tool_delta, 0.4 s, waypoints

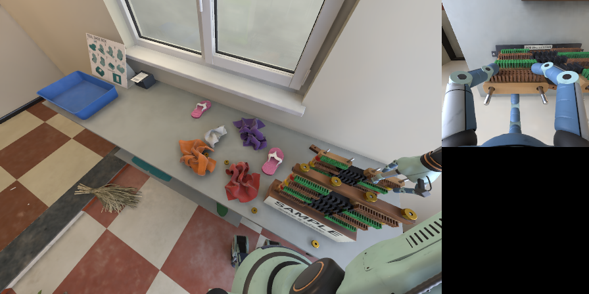R 633 560 211, 1 100 1, -51 -1 86, 67, tips 0 -40 147, 35 20 146, -39 22 147. Base. Camera 774, 0 84 55, 100 0 0

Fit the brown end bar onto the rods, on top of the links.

R500500497500500500501t500499500i502501500m502500499 B500500500
